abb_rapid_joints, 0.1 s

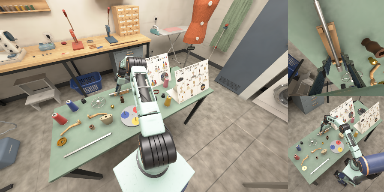R joints 25 68 13 56 11 60 -101, 674 -112 31, 9 36 -93, -97 24 1, 40. Torso joints 350. Base. Camera -18 87 705, 53 -41 -74, -61 -79 0
MoveAbsJ [25.2,67.7,13.4,56.2,10.8,59.7,-101.4], vmax, fine, tool0;
g_MoveTo 40.0;
Set_torso [349.8];
Set_base [0.0,0.0,0.0];

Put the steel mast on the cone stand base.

MoveAbsJ [25.2,67.8,13.4,56.2,10.8,59.6,-101.4], vmax, fine, tool0;
g_MoveTo 0.0;
Set_base [0.0,0.2,0.0];
